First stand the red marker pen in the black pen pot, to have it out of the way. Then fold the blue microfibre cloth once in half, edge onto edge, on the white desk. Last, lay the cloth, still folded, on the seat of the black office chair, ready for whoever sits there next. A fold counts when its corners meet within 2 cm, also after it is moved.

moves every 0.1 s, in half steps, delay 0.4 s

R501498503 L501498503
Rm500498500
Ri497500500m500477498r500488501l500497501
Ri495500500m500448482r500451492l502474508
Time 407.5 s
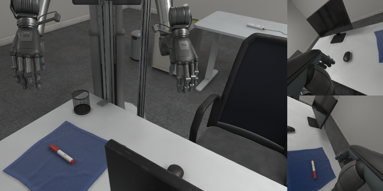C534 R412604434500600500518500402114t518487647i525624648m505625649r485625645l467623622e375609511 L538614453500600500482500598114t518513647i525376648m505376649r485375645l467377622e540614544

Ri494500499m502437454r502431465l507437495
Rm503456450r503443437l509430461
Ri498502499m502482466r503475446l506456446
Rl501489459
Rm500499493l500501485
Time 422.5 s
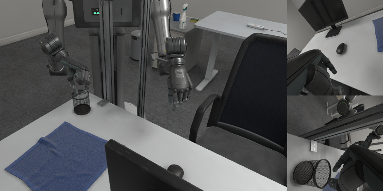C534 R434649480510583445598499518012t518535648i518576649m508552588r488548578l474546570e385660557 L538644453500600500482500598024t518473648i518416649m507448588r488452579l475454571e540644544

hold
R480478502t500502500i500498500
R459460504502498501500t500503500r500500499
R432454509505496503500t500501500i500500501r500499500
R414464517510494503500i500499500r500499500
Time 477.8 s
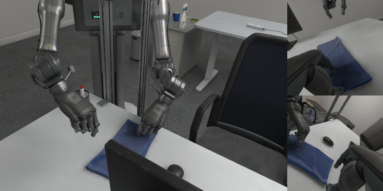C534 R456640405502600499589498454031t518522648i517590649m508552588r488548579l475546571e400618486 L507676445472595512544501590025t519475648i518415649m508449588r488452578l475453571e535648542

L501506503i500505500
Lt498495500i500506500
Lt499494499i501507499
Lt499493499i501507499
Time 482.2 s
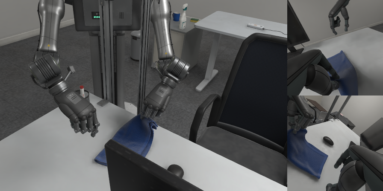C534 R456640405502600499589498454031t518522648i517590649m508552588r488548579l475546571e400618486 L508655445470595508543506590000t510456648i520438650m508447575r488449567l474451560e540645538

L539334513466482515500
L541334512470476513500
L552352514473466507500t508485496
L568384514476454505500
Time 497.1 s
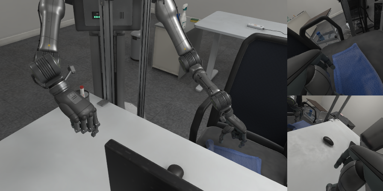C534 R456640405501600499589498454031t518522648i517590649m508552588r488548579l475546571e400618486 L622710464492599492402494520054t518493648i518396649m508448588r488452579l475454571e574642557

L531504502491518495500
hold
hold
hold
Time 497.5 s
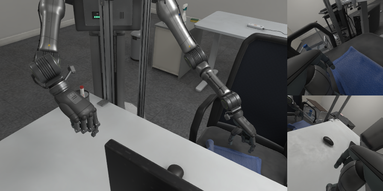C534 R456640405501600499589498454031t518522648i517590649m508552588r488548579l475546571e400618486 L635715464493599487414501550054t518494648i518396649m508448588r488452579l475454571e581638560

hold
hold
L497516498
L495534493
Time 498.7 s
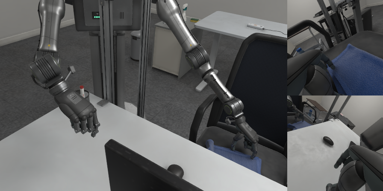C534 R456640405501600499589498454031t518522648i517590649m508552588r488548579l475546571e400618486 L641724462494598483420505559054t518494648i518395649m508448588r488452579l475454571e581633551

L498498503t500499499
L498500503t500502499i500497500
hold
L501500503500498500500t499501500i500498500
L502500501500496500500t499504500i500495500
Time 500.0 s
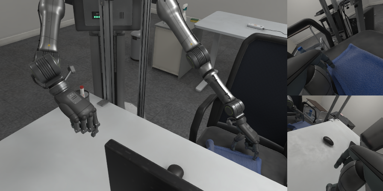C534 R456640405501600499589498454031t518522648i517590649m508552588r488548579l475546571e400618486 L642725462494598483418504557062t518499647i518390649m508448588r488452579l475454571e580630545

Lt500483501i501519502m500500496r500500496l501500497
Lt501476500i501524501l501499497
Lt501479500i501517500m500500496r500500496l501499497
Lt500485499i500511499m500500496r500500497l501499497
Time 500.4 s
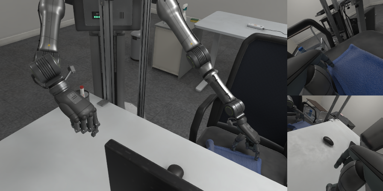C534 R456640405501600499589498454031t518522648i517590649m508552588r488548579l475546571e400618486 L643724461494598483418505557067t518501649i517385649m508448588r488452579l475454571e580629544

Lt500482496i501516496m500500496r500500497l501499497
Lt500485497i501514497m500500496r500499497l500500497
Li500510498m500500496r500499497l500500497
Lt499496500m500500497r500499497
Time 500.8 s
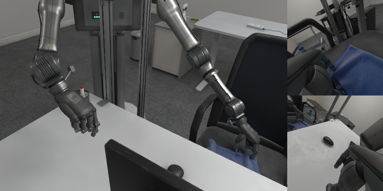C534 R456640405501600499589498454031t518522648i517590649m508552588r488548579l475546571e400618486 L642724461494598483417504556043t519487649i519405651m508448584r488452575l475453568e580629544

Lm500499497r499499497l500499498
Lt499500500i500501500r499499498
Lt500501501m500499500l500499500
Lt499509502i499492502m500501504r500500502l501500502
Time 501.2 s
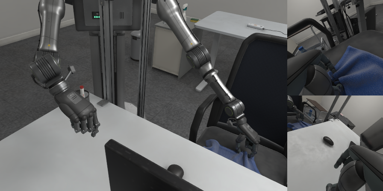C534 R456640405501600499589498454031t518522648i517590649m508552588r488548579l475546571e400618486 L643725461494598483417505556018t519469646i519419648m508448579r489452571l475452564e580629544

Lt499525503i499476503m500500507r500501505l501502506
Lt499533501i499467501m500500507r500502509l500501504
Lt499533499i500469499m500500507
Lt499528497i500479497m500501506r500500505l500500502
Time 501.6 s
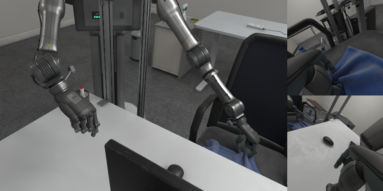C534 R456640405501600499589498454031t518522648i517590649m508552588r488548579l475546571e400618486 L643725461495598483417505556017t519468647i519419648m508447576r488450568l474451562e580629544

Lt499522496i501488497
Lt499510497i500497499l501501504
Lt499494500i500509502m500500499r500500499l501501502
Lt499483503i500517504m500500496r500500496l501500498
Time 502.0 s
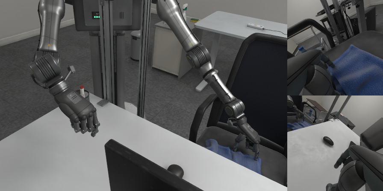C534 R456640405501600499589498454031t518522648i517590649m508552588r488548579l475546571e400618486 L643724461494598483417505556064t519498649i518384650m508448585r488453577l474452567e580629544

Lt499480503i500518503
Lt499486502i500509501m500500496r500500496l501499497
L497498505t500493500i500503500m500500497l500500498
L497494505t500499500i500497500m500500499r500500499l501500500
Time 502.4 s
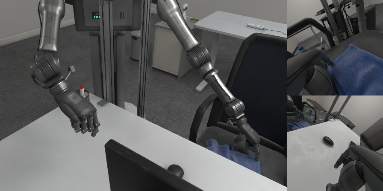C534 R456640405501600499589498454031t518522648i517590649m508552588r488548579l475546571e400618486 L642725461494598483417504556076t519509647i518383649m508448587r488452578l475454570e580629544

L497488505t500506500i500491499m500500504r500500502l500500502
L497474505t499510499i500487498m500500506r500499504l500500504
L495462504t499511499i500489498r500499504
L492448507r500500503
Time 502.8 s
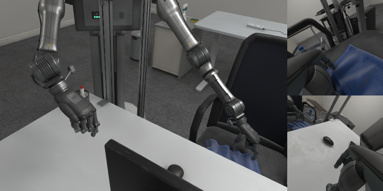C534 R456640405501600499589498454031t518522648i517590649m508552588r488548579l475546571e400618486 L642724461494598484417504556060t518498649i518393651m508448582r488452573l475453566e580629544

L489442507l500501501
L489456507
L493474505l500500501
Lt500499500
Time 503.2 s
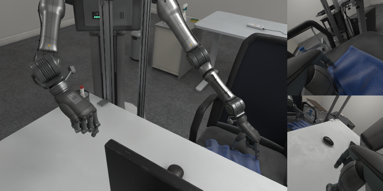C534 R456640405501600499589498454031t518522648i517590649m508552588r488548579l475546571e400618486 L642721462494598484417505556077t518509648i518380649m508448588r488451578l475453570e581632550

hold
hold
hold
L493498508505508496500t500496500i500503500
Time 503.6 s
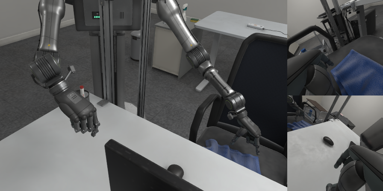C534 R456640405501600499589498454031t518522648i517590649m508552588r488548579l475546571e400618486 L641715463495598483417505556079t518510648i518379649m508448588r488452579l474454571e583636558

L488502514508514493500t500492500i500507500
L481504517512522491500t500490500i500509500
L480506519513524489500t500496500i500505500
L478504518515526490500
L478506518516526488500t500494501i500507501m500500499r500500499l501500499
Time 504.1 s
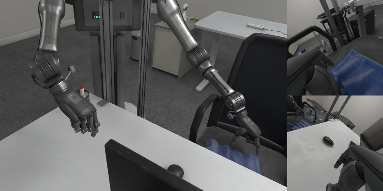C534 R456640405501600499589498454031t518522648i517590649m508552588r488548579l475546571e400618486 L641715463495599485419505558073t518506648i518382649m508448588r488452579l474453571e583636559

L477506519516526488500t500498500i500502500m499500500r499500500l501500500
L479510520515526490500t500497500i500503500
L484520516511520493500t500491500i500509500m500500498r500500498l500500498
L487528511507514495500t500499500i500501500m500500501r501500500l500501500
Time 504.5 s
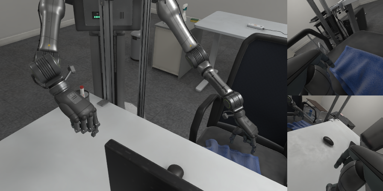C534 R456640405501600499589498454031t518522648i517590649m508552588r488548579l475546571e400618486 L638716466499600493427504569064t518500648i518389649m508448588r488452579l474453571e583638561

L492532507t500503500i500496500l500500501
L496528502t500504499i500495499r500500501
L503518499501500498500t500505500i500496500
L508508498t500504500i500497500
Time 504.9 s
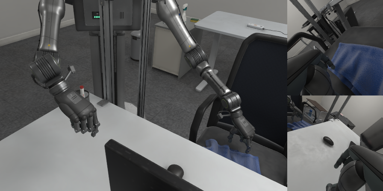C534 R456640405501600499589498454031t518522648i517590649m508552588r488548579l475546571e400618486 L636719469505600501437502578051t518492649i518398650m507448587r488452578l475453570e582639563

L512500495t500506500i500494500
L515498495t500502500i500496500
L515498495t500504500i500493500
L516498496t500502500i500495499
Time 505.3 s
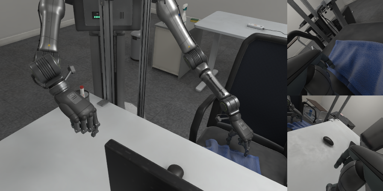C534 R456640405501600499589498454031t518522648i517590649m508552588r488548579l475546571e400618486 L636724469505600502439502579060t518498648i518391649m507448589r488452579l474453571e580639560

L515496495t500505500i500492499
L515496495
L515498495t500506500i500491498
L515496495t500503500i500495498
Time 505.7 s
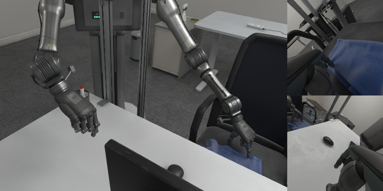C534 R456640405501600499589498454031t518522648i517590649m508552588r488548579l475546571e400618486 L638725468506600502439502579068t518503648i518385650m507448589r488452579l474453571e580637557

L515498495t500504499i500493497
L512494495t500503499
L508480498i500492497
L502462501
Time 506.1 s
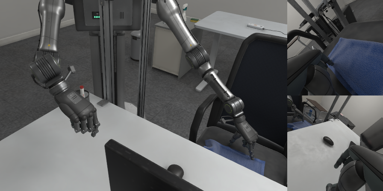C534 R456640405501600499589498454031t518522648i517590649m508552588r488548579l475546571e400618486 L641725467506600502439502579077t518508648i518378649m507448589r488452579l474453571e581634552

L492448502500498500500t500494501i499502501
L475440499498494499500t500490501i499509502
L459438495496490500500t500489501i500512502
L445438491496486500500t500490500i500510501
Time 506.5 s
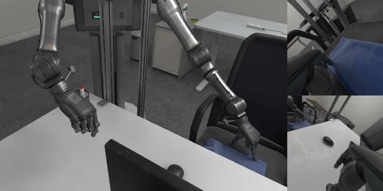C534 R456640405501600499589498454031t518522648i517590649m508552588r488548579l475546571e400618486 L643724466506600502439502579083t518512647i518375648m507448589r488452579l474453571e582630547

L421436484494480499500t500490500i500509500
L395434478494472499500t500489500i500509500
L379432474491466499500t500495500i500510500
L374432474491464499500t500496500i500503500
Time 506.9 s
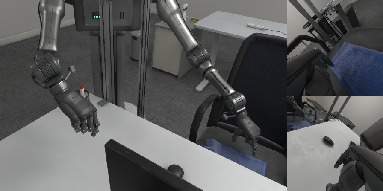C534 R456640405501600499589498454031t518522648i517590649m508552588r488548579l475546571e400618486 L640715465506600501436503577067t518501648i518386650m507448589r488452579l474453571e583635557

L391440476492470498500t500497500i500503500
L413454482496476500500t500499500m500500499l500500499
L446470490t501490500i501512500m500500497r500500498l500500498
L471484495499492502500t500499500i500500499m501500500r499500500l501500500
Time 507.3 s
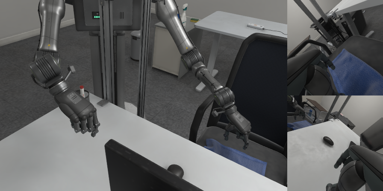C534 R456640405501600499589498454031t518522648i517590649m508552588r488548579l475546571e400618486 L623704461507600498425507566050t518491648i518398650m507448589r488452579l474453571e577642563

Li500499500m500500501r500500501
hold
Li500499500
Lt500501500
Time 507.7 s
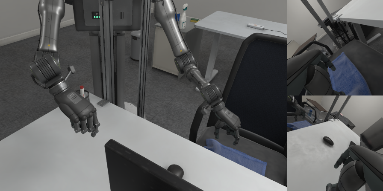C534 R456640405501600499589498454031t518522648i517590649m508552588r488548579l475546571e400618486 L610697458508600495417509556041t518485648i518405650m507448587r488452577l474453570e568647561

hold
L499498502t500502500i500499500
L512508507503506499500t500505500i500496500
L531522514506516501500t500508500i500492500
L559542522511528504500t500508500i500492500
L580560530515538506500
L593572535518542506500
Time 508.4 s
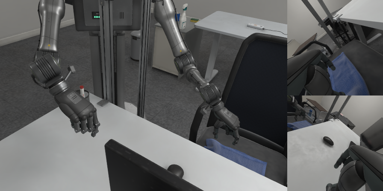C534 R456640405501600499589498454031t518522648i517590649m508552588r488548579l475546571e400618486 L610697458507600495417508555046t518488648i518400649m507448588r488452579l475453571e567648561

L592578537518540506500
L569576528511530504500
L538572518505518503500
L516560509502508501500
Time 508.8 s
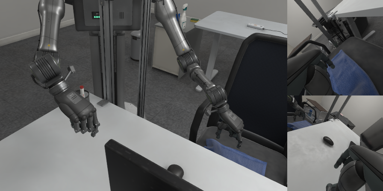C534 R456640405501600499589498454031t518522648i517590649m508552588r488548579l475546571e400618486 L615702460506600499423505563059t518496648i518392649m507448588r488452579l475453571e573645562

L502544504t500502500i500498500
L503526502
L508510498
L512502495t500503500i500496500
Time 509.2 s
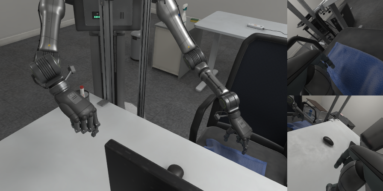C534 R456640405501600499589498454031t518522648i517590649m508552588r488548579l475546571e400618486 L629717466503600508438495578060t518498648i518391649m507448588r488452579l475453571e579639559

L515498495499500497500t500502500i500497500
L515498495t500504500i500493500
L515496495498500499500t500502500
L515498495498500499500t500504500i500492499
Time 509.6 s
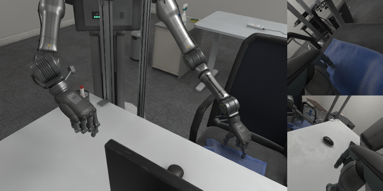C534 R456640405501600499589498454031t518522648i517590649m508552588r488548579l475546571e400618486 L631723466503600508439495579063t518500648i518390649m507448588r488452579l475453571e578637554

L514498496i500494499
L515498495t500505500i500491498
L514496496t500503500i500494498
L514496496t500504499i500492497
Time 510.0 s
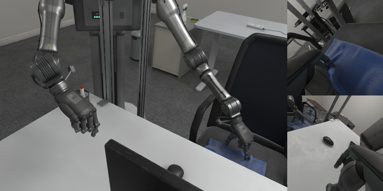C534 R456640405501600499589498454031t518522648i517590649m508552588r488548579l475546571e400618486 L633724465503600508439496579070t518504648i518384650m507448588r488452579l475453571e578635551

L512496495498500499500t501504499i500493497
L509484496
L504466498
L499450502
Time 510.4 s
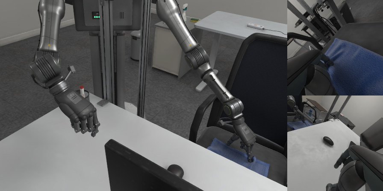C534 R456640405501600499589498454031t518522648i517590649m508552588r488548579l475546571e400618486 L636724464504600507439496579079t517509648i518377648m507448588r488452579l475453571e579632547

L489438503498498499500i500503502
L479426500497496498500i500505502
L470420496495494497500i500507503
L458412492493492496500t500496501i500512502
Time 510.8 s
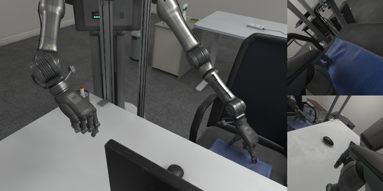C534 R456640405501600499589498454031t518522648i517590649m508552588r488548579l475546571e400618486 L638723462504600507439497580086t518513647i518371645m507448588r488452579l475453571e580629544

L444404489491490495500t500493501
L432396486489486496500t500491501i500507501
L418384482487484495500t500493500i500505500
L406372478485482494500
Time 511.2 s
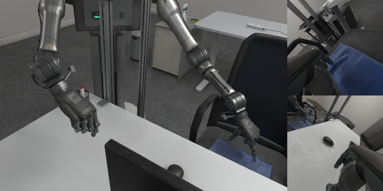C534 R456640405501600499589498454031t518522648i517590649m508552588r488548579l475546571e400618486 L637714462505600506438498579084t518513647i518375647m507448588r488452579l475453571e582635555

L402366478483482493500t499496500
L402368478483482493500i500502500
L418390482487484495500t500491501i500508501m500500498r500500498l500500498
L436414486490488497500t500498500i499500500m501500500r499500500l499500500
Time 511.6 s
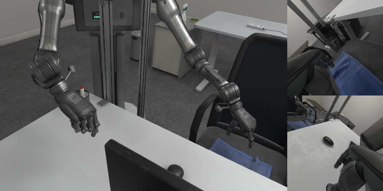C534 R456640405501600499589498454031t518522648i517590649m508552588r488548579l475546571e400618486 L628698460507600500434505575070t519504648i518386649m507448588r488452579l475453571e581640562

L461446491494492499500m500500501l500500501
Lm500500501r500500501l500500501
Li500499500
L496494500
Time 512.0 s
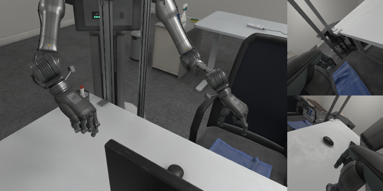C534 R456640405501600499589498454031t518522648i517590649m508552588r488548579l475546571e400618486 L611675455513599491426515566060t518498648i518393649m507448588r488452578l475453571e575644562

hold
hold
hold
L499516509506490501500
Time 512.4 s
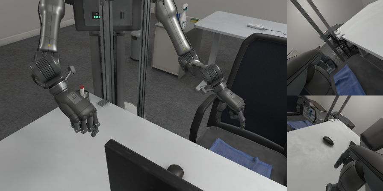C534 R456640405501600499589498454031t518522648i517590649m508552588r488548579l475546571e400618486 L607669454514598489424518563061t518498648i517391649m507448588r488452579l474453571e573644560

L499538518511478504500
L500566528520464509500
L500586537524454514500
L501600542529446514500
L504604546530442515500
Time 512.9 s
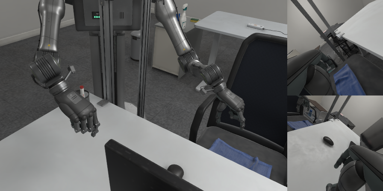C534 R456640405501600499589498454031t518522648i517590649m508552588r488548579l475546571e400618486 L607669454513599490423517562061t518498648i517391649m507448588r488452579l474453571e572644560

L503608548530440515500
L504606549530440515500
L503600543527448513500
L501588538524456511500
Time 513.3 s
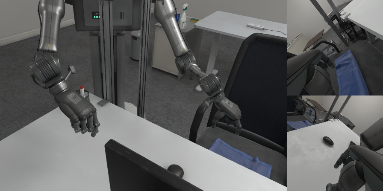C534 R456640405501600499589498454031t518522648i517590649m508552588r488548579l475546571e400618486 L607685461506600507408503540061t518498648i517391649m507448588r488452579l474453571e567644554

L501580531520464509500
L500578523513474505500
L501580514508486502500
L499570509
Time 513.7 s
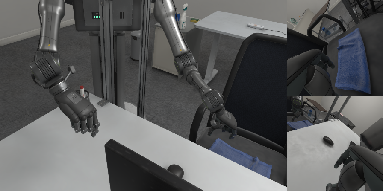C534 R456640405501600499589498454031t518522648i517590649m508552588r488548579l475546571e400618486 L607700468493597521401491511061t518498648i518391649m507448588r488452579l474453571e564640545

L497554505500498500500
L492532507
L487514511
L482502515
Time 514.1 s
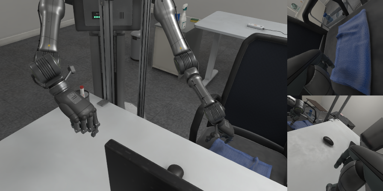C534 R456640405501600499589498454031t518522648i517590649m508552588r488548579l475546571e400618486 L608716472484595529401486493061t518498648i518391649m507448588r488452579l474453571e562634534

L476498518
L472498521
L472496521
L480476514
